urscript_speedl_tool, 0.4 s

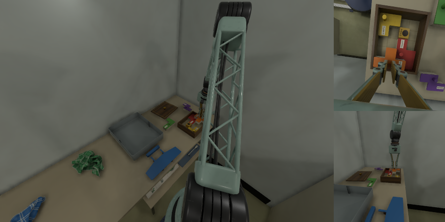R 318 795 876, 0 100 1, -71 0 70, 14. Base. Camera 1662, 0 65 76, 100 0 0

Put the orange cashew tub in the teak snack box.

speedl(in_tool([0.000, 0.000, 0.024, 0.00, 0.00, 0.00]), a=5)
rq_move(254)
set_base([0.000, 0.000, 0.000])
